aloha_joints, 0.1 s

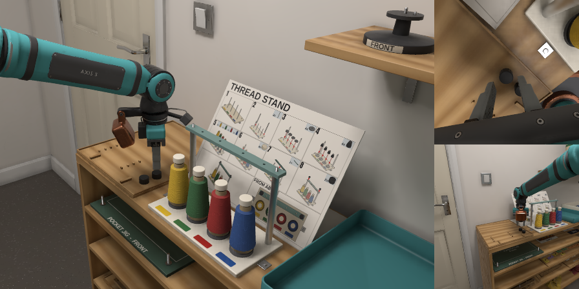R joints 19 -1 112 0 69 -149, 592 -184 58, 0 0 -100, -77 -64 0, 37. Camera -222 -841 648, 77 44 -46, 52 -86 4
[0.333, -0.025, 1.957, -0.003, 1.206, -2.601, 0.34]

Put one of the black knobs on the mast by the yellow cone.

[0.332, -0.023, 1.962, -0.004, 1.200, -2.600, 0.34]
